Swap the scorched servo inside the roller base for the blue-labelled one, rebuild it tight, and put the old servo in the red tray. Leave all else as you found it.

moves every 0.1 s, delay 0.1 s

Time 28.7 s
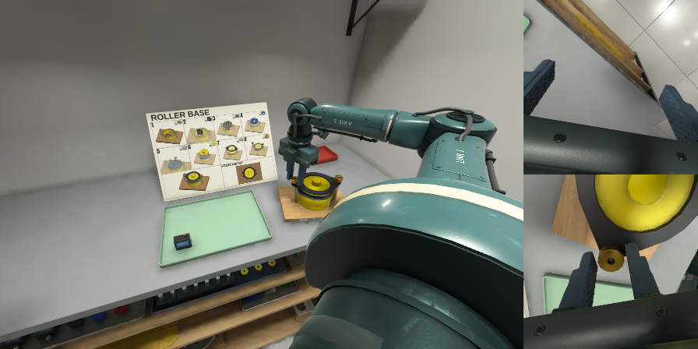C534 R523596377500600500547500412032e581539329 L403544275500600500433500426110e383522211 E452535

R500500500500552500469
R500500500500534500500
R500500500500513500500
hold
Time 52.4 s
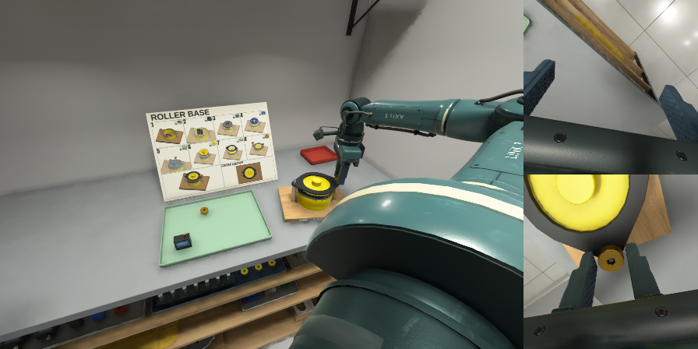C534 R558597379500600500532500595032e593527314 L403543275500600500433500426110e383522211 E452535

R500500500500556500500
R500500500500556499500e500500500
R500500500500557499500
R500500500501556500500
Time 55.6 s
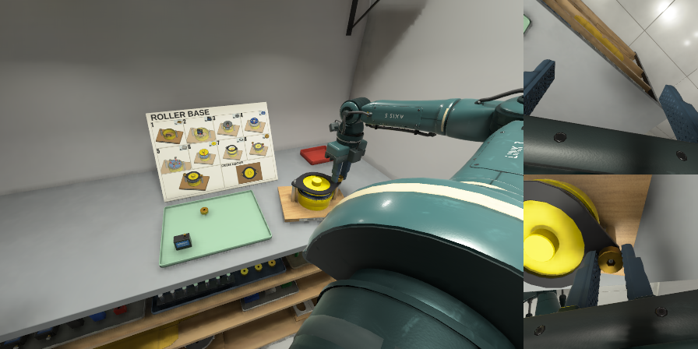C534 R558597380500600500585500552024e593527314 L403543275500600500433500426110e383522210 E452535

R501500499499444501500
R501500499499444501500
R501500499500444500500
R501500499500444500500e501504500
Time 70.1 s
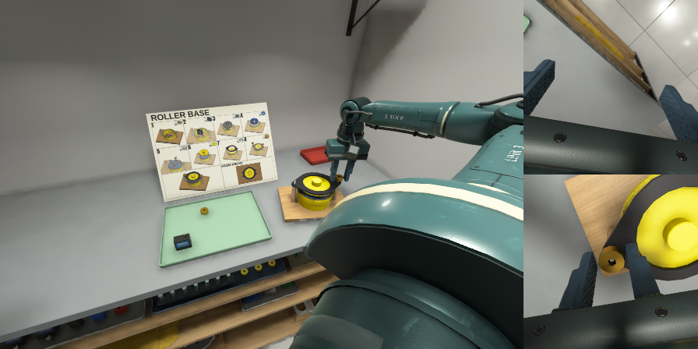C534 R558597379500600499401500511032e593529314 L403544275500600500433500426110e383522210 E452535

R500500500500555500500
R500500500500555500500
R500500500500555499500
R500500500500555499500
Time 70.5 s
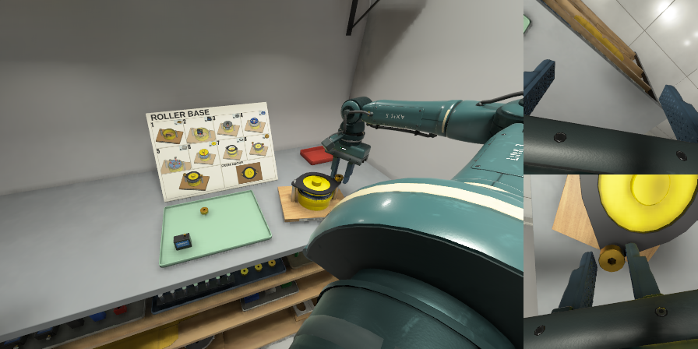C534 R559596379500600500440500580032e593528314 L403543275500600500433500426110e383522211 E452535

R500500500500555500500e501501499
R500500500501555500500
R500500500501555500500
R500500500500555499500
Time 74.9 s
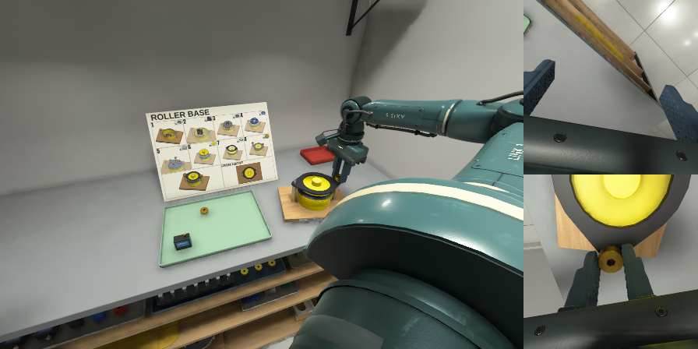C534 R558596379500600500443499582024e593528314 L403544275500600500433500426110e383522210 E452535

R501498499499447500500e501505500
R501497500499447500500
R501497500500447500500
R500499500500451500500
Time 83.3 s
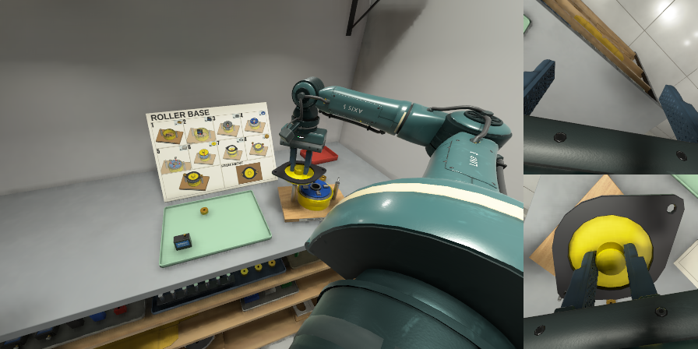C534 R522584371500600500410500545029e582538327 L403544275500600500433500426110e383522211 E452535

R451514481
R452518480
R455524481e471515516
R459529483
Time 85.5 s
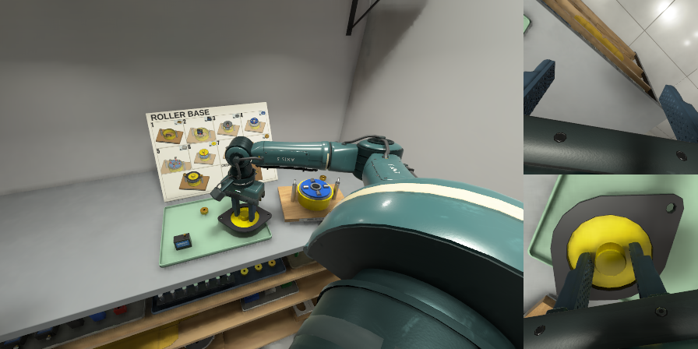C534 R484613356500600500410500545039e558556340 L403543275500600500433500426110e383522211 E452535

R504477502
R513467506
R524466510500501500500
R533470513500503500500
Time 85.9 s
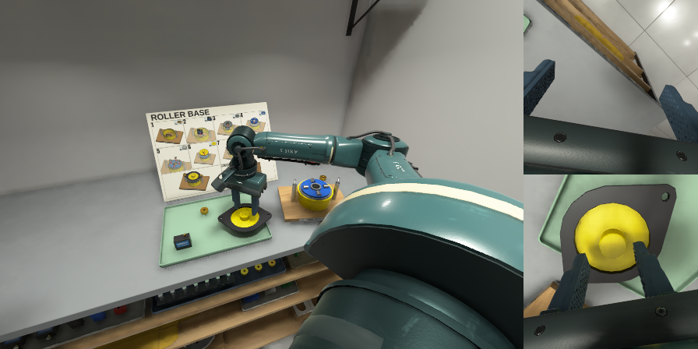C534 R488603358500600500411500545047e563551339 L403543275500600500433500426110e383522211 E452535

R539475515500504500500
R543480517500505500500
R544484518500507499500
R544488518500508499500
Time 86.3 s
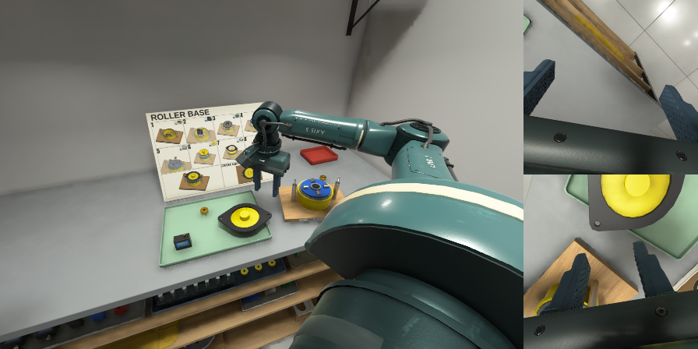C534 R505593364499600500414499551047e575543333 L403543275500600500433500426110e383522211 E452535

R546490519500508500500
R547493519500508500500
R546496519500508500500
R543501517500506500500
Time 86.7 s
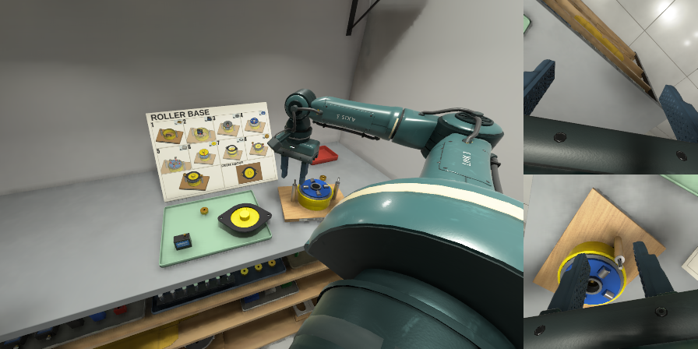C534 R523589371500600500420499560047e583538326 L403543275500600500433500426110e383522211 E452535

R540505516500505499500
R530509512500504499500
R517511507
R507508503
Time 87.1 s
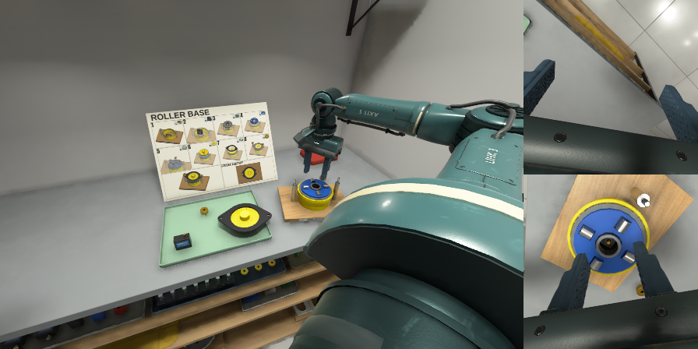C534 R540592378500600500425500566047e589533321 L403543275500600500433500426110e383522211 E452535

R502503501
hold
hold
R499512499500501500500
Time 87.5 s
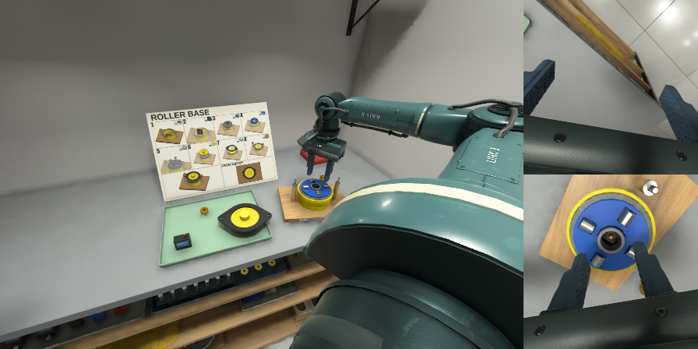C534 R541593378500600500425500566047e589533321 L403543275500600500433500426110e383522211 E452535

R499523499
R499525500
R500519500
R500510500
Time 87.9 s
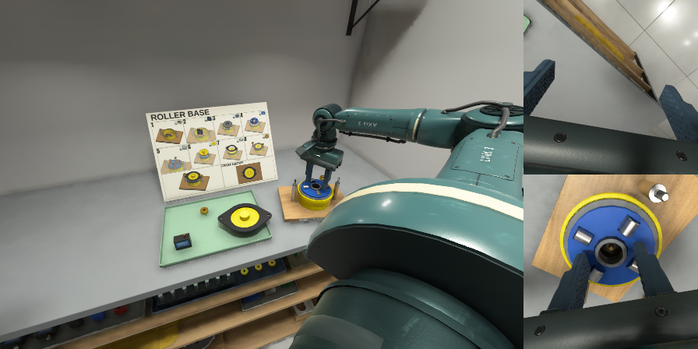C534 R540602378500600500425500567047e588534321 L403543275500600500433500426110e383522211 E452535

hold
hold
R500500500500500500460
R500500500500500500460
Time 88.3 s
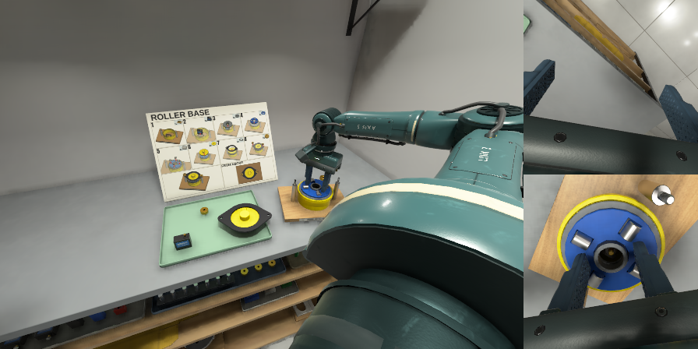C534 R540603378500600500425500567044e588534321 L403543275500600500433500426110e383522211 E452535

R500500500500500500460
R500500500500500500465
hold
hold
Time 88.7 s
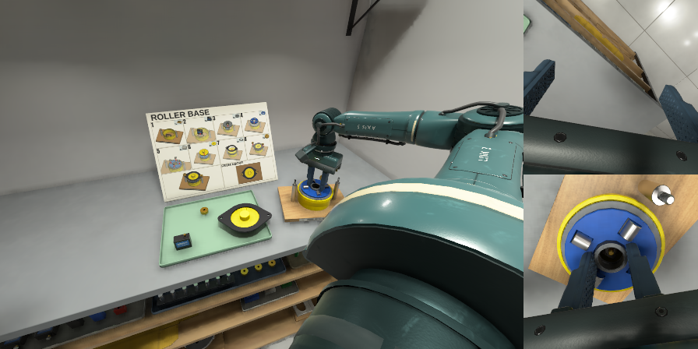C534 R540603378500600500425500567033e588534321 L403543275500600500433500426110e383522211 E452535

R500493500
R500485500
R500475500
R500469500
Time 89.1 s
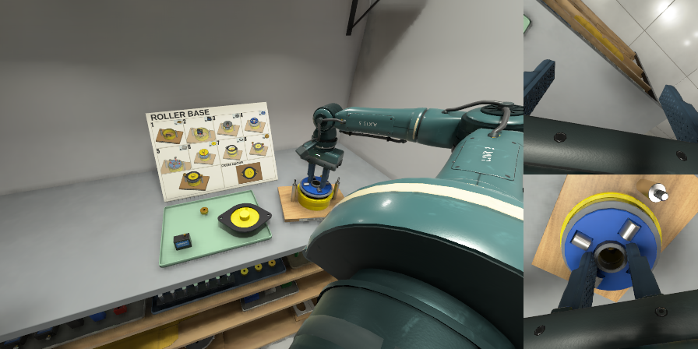C534 R541597378500600500425500567032e588533321 L403543275500600500433500426110e383522211 E452535

R501469501e502501498
R503474501e501504500
R506481503e501502499
R508489503
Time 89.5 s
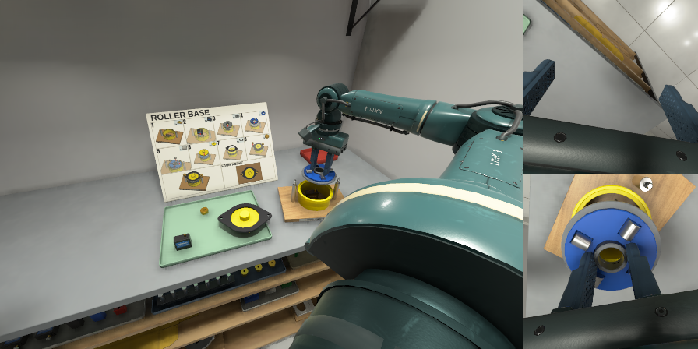C534 R542586379500600500425500567032e589534320 L403544275500600500433500426110e383522210 E452535

R506495502
hold
hold
hold
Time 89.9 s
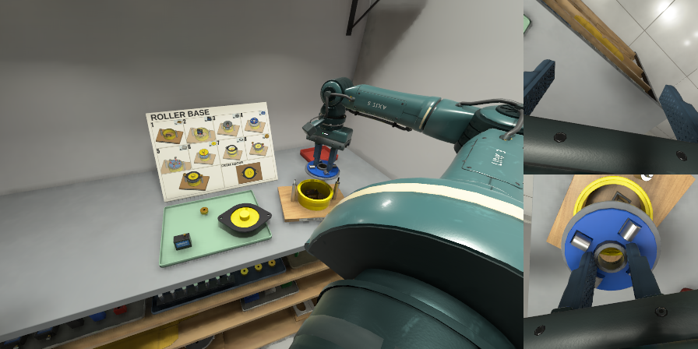C534 R543585379500600500425500567032e589533320 L403543275500600500433500426110e383522211 E452535

R508497503
R517494506
R528494510
R536497513
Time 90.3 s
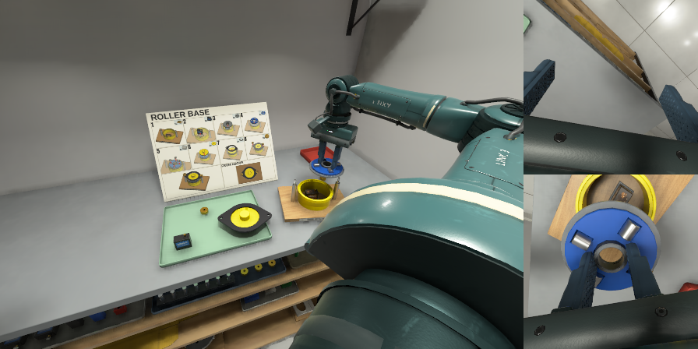C534 R550583382500600500425500567032e590532318 L403543275500600500433500426110e383522211 E452535

R544504516
R547510517
R546517517
R543525516
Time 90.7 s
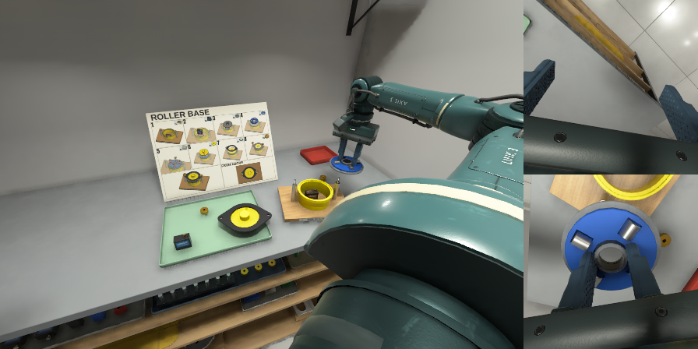C534 R569587389499600500425500567032e591531317 L403543275500600500433500426110e383522211 E452535

R537533514
R531540511
R523543508
R517544506
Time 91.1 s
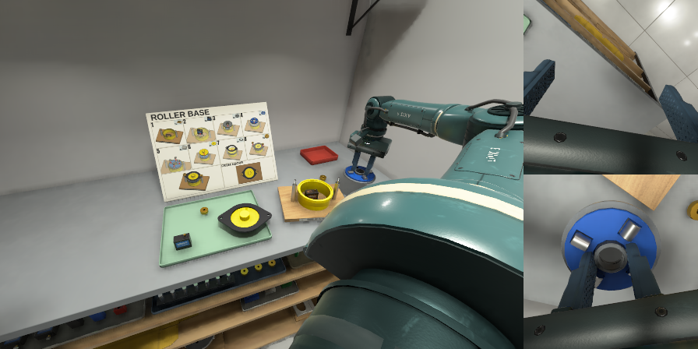C534 R583604393500600500425500567032e589534320 L403543275500600500433500426110e383522210 E452535

R510539504
R505531502
R502521500
R501512500
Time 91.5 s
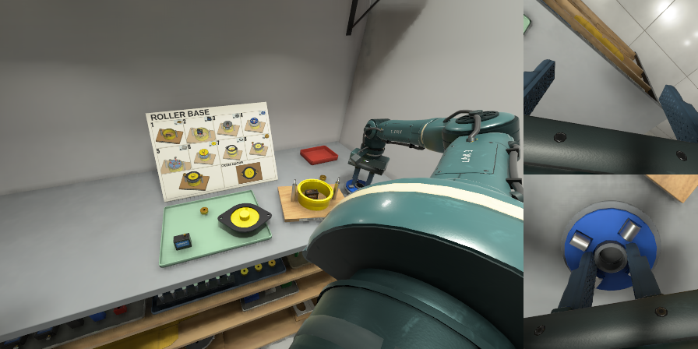C534 R586617395500600500425500567032e586537323 L403543275500600500433500426110e383522210 E452535

R500505500
hold
hold
R500502500500500500515
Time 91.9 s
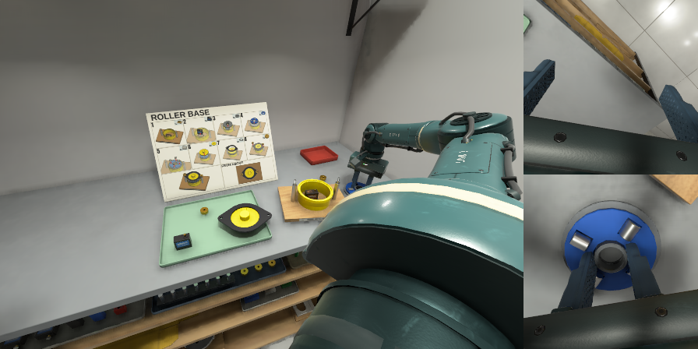C534 R586619395500600500425500567032e586538324 L403543275500600500433500426110e383522211 E452535

R499502500500500500510
hold
hold
hold
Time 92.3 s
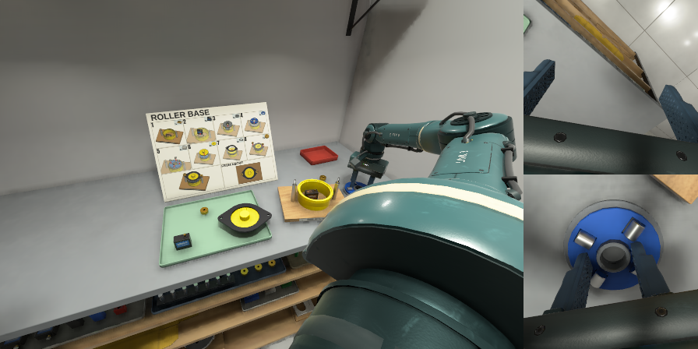C534 R586619395500600500425500567042e586538324 L403543275500600500433500426110e383522211 E452535

hold
R499489500
R497474499499501500503
R492459497500504500503
R484453495500508500495e511492487
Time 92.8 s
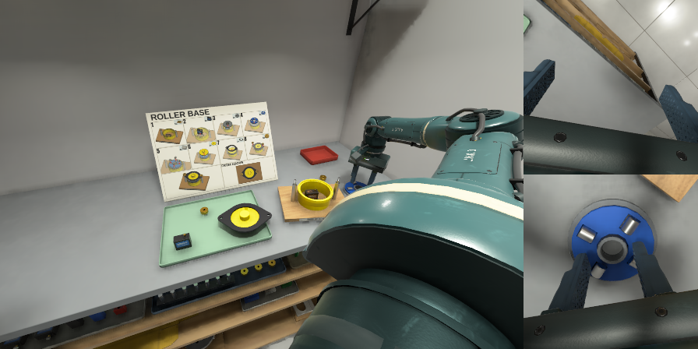C534 R585612394500600500426500568045e587536323 L403543275500600500433500426110e383522210 E452535

R474456491500513500500
R465464488500517500500
R457473485499522500500
R452480484499526500500
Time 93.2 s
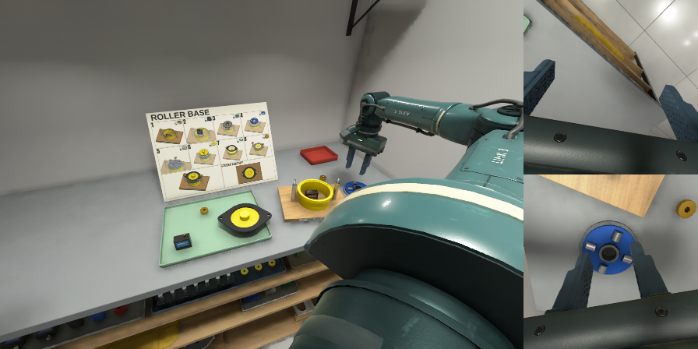C534 R570593389500600500446500584040e591532317 L403543275500600500433500426110e383522211 E452535

R449489483499527500500
R449495482500526500500
R449501482500523500500
R454506483500518500500
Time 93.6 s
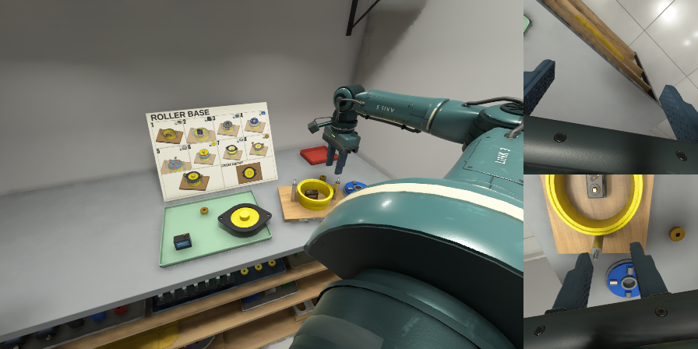C534 R549590382501600500481500598040e590533319 L403544275500600500433500426110e383522211 E452535

R465510488499512501500
R478511492499508501500
R490508496
hold
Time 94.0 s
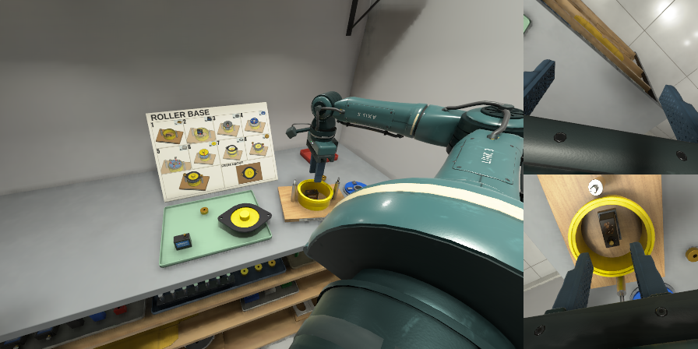C534 R538594378500600499494501600040e587534322 L403544275500600500433500426110e383522211 E452535

hold
hold
R500512500
R500524500
R501534500500501500500
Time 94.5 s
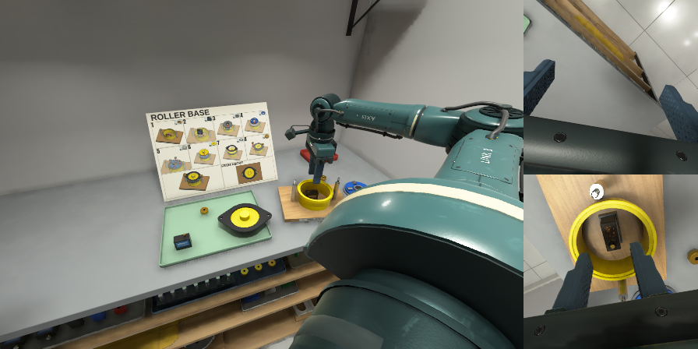C534 R538596378500600499493501600040e587535322 L403543275500600500433500426110e383522211 E452535

R501536501501501500500
R500529500
R500519500
R500509500
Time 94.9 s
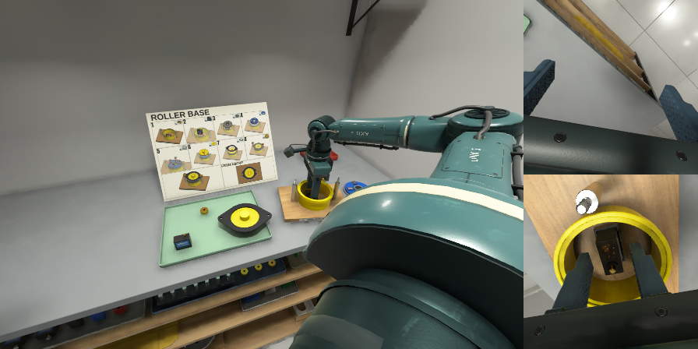C534 R538610378500600500494500600040e586536324 L403543275500600500433500426110e383522210 E452535

hold
hold
R500500500500500500460
hold
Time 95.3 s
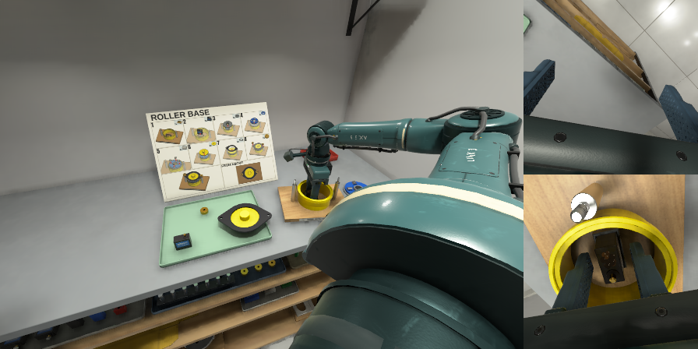C534 R538612378500600500494500600040e586536324 L403544275500600500433500426110e383522211 E452535

hold
hold
hold
hold
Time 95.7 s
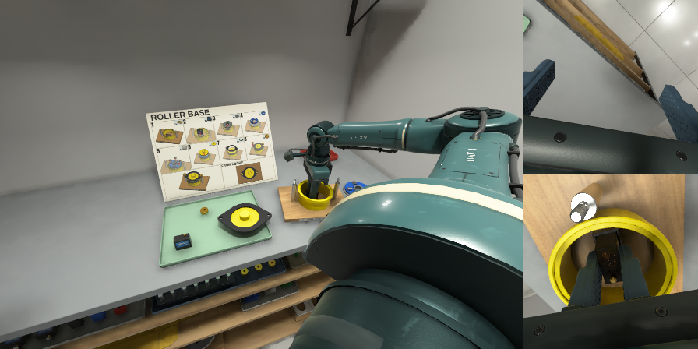C534 R538612378500600500494500600019e586536324 L403543275500600500433500426110e383522211 E452535

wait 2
R500494500
R500486500
R500477500
R500472500
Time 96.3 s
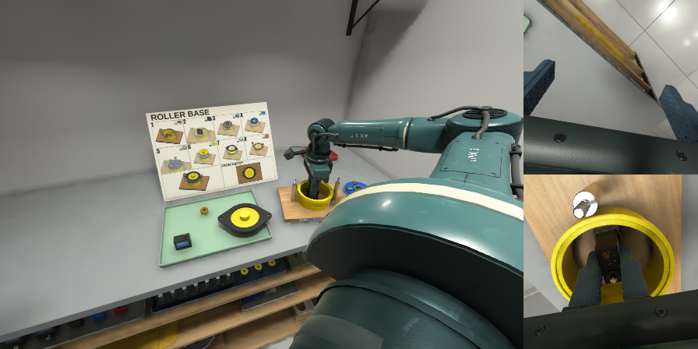C534 R538608378500600500494500600019e587535323 L403543275500600500433500426110e383522211 E452535

R500470501
R499472503
R499480507
R498488510
